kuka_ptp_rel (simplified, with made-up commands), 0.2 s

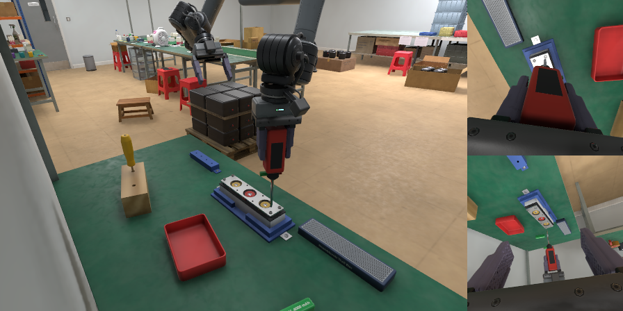R joints 18 22 -43 125 -77 -42 61, 302 53 312, 11 64 -76, -98 17 0, 94. L joints 11 -1 43 100 -26 -110 -133, 399 474 232, 0 0 -100, 90 -43 0, 46. Torso joints 643. Base. Camera 770 882 515, -48 -74 -47, -83 55 -2

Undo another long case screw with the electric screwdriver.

L: PTP_REL {A1 0.16, A2 0.20, A3 0.14, A4 -0.22, A5 0.01, A6 -0.01, A7 -0.15}
L: GRIP(36.2)
